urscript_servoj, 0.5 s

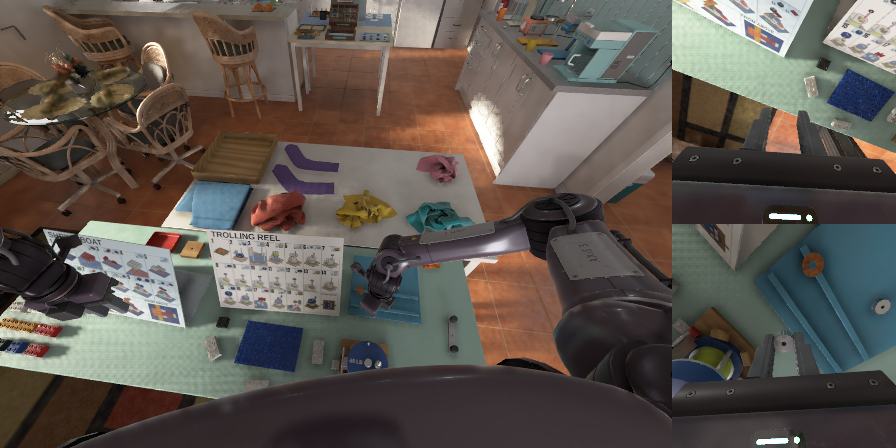R joints 68 38 -116 99 -52 -23 -75, 359 -163 105, 1 0 -100, 67 -74 0, 22. L joints 96 90 -104 108 -82 -3 -69, 369 451 322, 0 0 -100, 4 -100 0, 31. Torso joints 929. Base. Camera 129 -9 853, 60 -9 -79, -15 -99 0
servoj([1.1921, 0.6707, -2.0256, 1.7336, -0.9104, -0.4034, -1.3120]) # right
rq_move(205) # right
servoj([1.6701, 1.5653, -1.8141, 1.8925, -1.4286, -0.0496, -1.2034]) # left
rq_move(183) # left
set_torso([0.929])
set_base([0.000, 0.000, 0.0000])

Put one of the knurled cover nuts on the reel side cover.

servoj([1.3631, 0.6119, -2.1770, 1.9962, -0.9432, -0.4406, -1.9141]) # right
rq_move(214) # right
servoj([1.6697, 1.5647, -1.8145, 1.8930, -1.4276, -0.0502, -1.2026]) # left
